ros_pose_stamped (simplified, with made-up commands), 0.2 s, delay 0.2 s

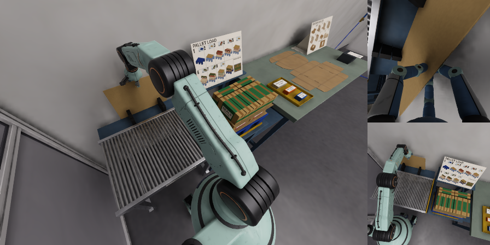R 759 84 236, 44 0 -90, 90 1 44, 1, tips 0 -11 144, 6 5 142, -5 4 143. Base. Head -31 55. Camera 32 173 748, 49 -30 -82, -52 -85 0
pose: {position: {x: 0.7585, y: 0.0840, z: 0.2356}, orientation: {x: 0.686, y: 0.691, z: 0.160, w: 0.159}}
gripper: {position: 0.0005}
thumb: {thumb_x: 0.0000, thumb_y: -0.0106, thumb_z: 0.1437}
index: {index_x: 0.0056, index_y: 0.0046, index_z: 0.1425}
middle: {middle_x: -0.0054, middle_y: 0.0045, middle_z: 0.1427}
base: {forward: 0.0000, left: 0.0000, turn_left: 0.000}
head: {pan: -0.546, tilt: 0.959}

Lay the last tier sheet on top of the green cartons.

pose: {position: {x: 0.7550, y: 0.0825, z: 0.3174}, orientation: {x: 0.686, y: 0.691, z: 0.161, w: 0.160}}
gripper: {position: 0.0137}
thumb: {thumb_x: 0.0000, thumb_y: 0.0087, thumb_z: 0.1317}
index: {index_x: -0.0158, index_y: -0.0091, index_z: 0.1243}
middle: {middle_x: 0.0160, middle_y: -0.0092, middle_z: 0.1244}
base: {forward: -0.0001, left: -0.0001, turn_left: 0.000}
